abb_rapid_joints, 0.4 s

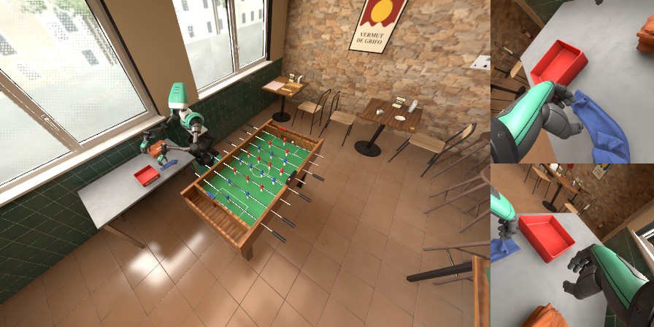R joints 52 18 -38 91 34 -69 11, 613 -27 164, 15 8 -99, 85 49 17, 26, tips 15 26 124, 21 67 125, 4 68 125, -12 68 121, -28 70 109. L joints 49 45 -52 104 40 -74 40, 537 170 75, -9 2 -100, -99 12 9, 43, tips 15 -18 124, 21 -75 125, 4 -76 125, -13 -76 122, -28 -78 109. Torso joints 259. Base. Camera 635 1816 1436, -41 -53 -74, -74 67 -6
T_ROB_R: MoveAbsJ [51.7,18.0,-38.3,90.6,34.1,-69.5,10.6], vmax, fine, tool0;
T_ROB_R: g_MoveTo 25.9;
T_ROB_R: Set_thumb [15.3,26.5,124.2];
T_ROB_R: Set_index [20.9,67.2,125.4];
T_ROB_R: Set_middle [4.0,67.6,125.5];
T_ROB_R: Set_ring [-12.5,68.0,121.3];
T_ROB_R: Set_little [-27.5,70.1,109.4];
T_ROB_L: MoveAbsJ [49.3,44.8,-51.7,103.8,39.7,-73.5,40.0], vmax, fine, tool0;
T_ROB_L: g_MoveTo 43.2;
T_ROB_L: Set_thumb [15.2,-17.6,124.3];
T_ROB_L: Set_index [20.7,-75.4,125.1];
T_ROB_L: Set_middle [4.3,-76.1,125.4];
T_ROB_L: Set_ring [-12.6,-76.5,121.7];
T_ROB_L: Set_little [-27.8,-77.7,109.3];
Set_torso [259.1];
Set_base [0.0,0.0,0.0];

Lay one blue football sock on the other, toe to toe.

T_ROB_R: g_MoveTo 26.5;
T_ROB_R: Set_thumb [15.0,25.8,124.9];
T_ROB_R: Set_index [20.8,67.9,125.6];
T_ROB_R: Set_middle [3.9,68.3,125.0];
T_ROB_R: Set_ring [-12.5,68.1,121.2];
T_ROB_R: Set_little [-27.5,70.3,109.5];
T_ROB_L: MoveAbsJ [48.6,40.4,-52.3,100.3,28.4,-74.9,51.9], vmax, fine, tool0;
T_ROB_L: g_MoveTo 43.3;
T_ROB_L: Set_thumb [15.4,-17.3,124.2];
T_ROB_L: Set_middle [4.3,-76.3,125.3];
T_ROB_L: Set_ring [-12.6,-76.8,121.7];
T_ROB_L: Set_little [-27.8,-77.9,109.3];
Set_base [-0.2,0.1,0.0];
